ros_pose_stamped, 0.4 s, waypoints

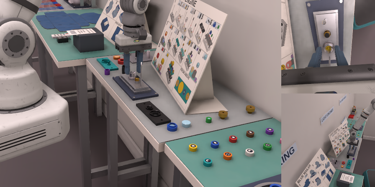R 474 36 58, 0 0 -100, -97 26 0, 32. Base. Camera -191 -827 481, 57 70 -42, 78 -62 2
pose: {position: {x: 0.4738, y: 0.0361, z: 0.0580}, orientation: {x: -0.609, y: 0.793, z: 0.000, w: 0.001}}
gripper: {position: 0.0318}
base: {forward: 0.0000, left: 0.0000, turn_left: 0.000}

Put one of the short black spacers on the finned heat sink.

pose: {position: {x: 0.4907, y: 0.0560, z: 0.1273}, orientation: {x: -0.609, y: 0.793, z: 0.000, w: 0.001}}
gripper: {position: 0.0238}
base: {forward: -0.0008, left: 0.0000, turn_left: 0.000}
